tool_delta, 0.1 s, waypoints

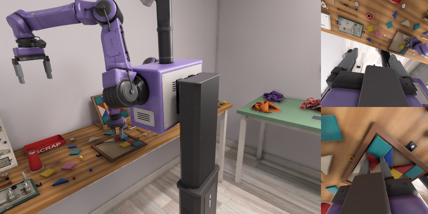R -284 549 1062, 0 100 0, 100 0 -2, 33. L -519 127 797, 0 100 0, 61 0 79, 94. Base. Camera 577, -2 33 94, 100 5 0

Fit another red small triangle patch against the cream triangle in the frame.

R502500500501500500494 L500500500 B500500500
